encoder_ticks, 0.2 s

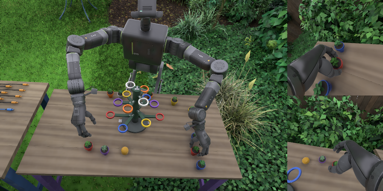R joints 114 24 -111 58 -72 40 -140, 735 -102 194, -1 42 -91, 100 1 0, 58, tips 15 10 124, 24 83 125, 6 84 125, -10 40 66, -21 39 59. L joints 109 58 -120 82 57 -55 99, 628 461 49, 17 -12 -98, -59 -81 0, 44, tips 15 -15 125, 24 -73 126, 7 -75 126, -10 -40 67, -22 -39 60. Torso joints 176. Base. Camera 1155 214 998, -66 -11 -74, -24 97 7
3342,2317,782,2706,1226,2506,450,58,15,10,124,24,83,125,6,84,125,-10,40,66,-21,39,59,3285,2705,686,2976,2698,1425,3180,44,15,-15,125,24,-73,126,7,-75,126,-10,-40,67,-22,-39,60,176,0,0,2048

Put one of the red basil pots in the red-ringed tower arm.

3342,2317,782,2707,1226,2507,450,58,15,10,124,24,83,125,7,84,125,-10,41,65,-21,39,59,3285,2705,686,2976,2698,1425,3180,27,16,-26,124,23,-70,125,7,-70,125,-10,-40,64,-21,-39,57,176,0,0,2048
